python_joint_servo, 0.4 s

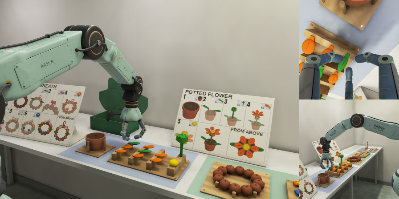R joints -1 57 60 0 57 2, 633 11 53, -2 0 -100, 100 -2 -2, 32, tips 0 -24 132, 21 12 133, -21 12 133. Torso joints 281. Base. Camera -251 -501 457, 88 42 -21, 44 -90 3
arm.servo_j([-0.016, 0.994, 1.044, 0.001, 0.990, 0.031])
arm.gripper.move(0.032)
arm.move_thumb(0.000, -0.024, 0.132)
arm.move_index(0.021, 0.012, 0.133)
arm.move_middle(-0.021, 0.012, 0.133)
torso.move(0.281)
base.move(0.000, 0.000, 0.000)

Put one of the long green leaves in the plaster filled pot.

arm.servo_j([-0.017, 1.033, 1.027, 0.001, 0.965, 0.031])
arm.gripper.move(0.031)
arm.move_thumb(0.000, -0.021, 0.132)
arm.move_index(0.019, 0.011, 0.133)
arm.move_middle(-0.019, 0.011, 0.133)
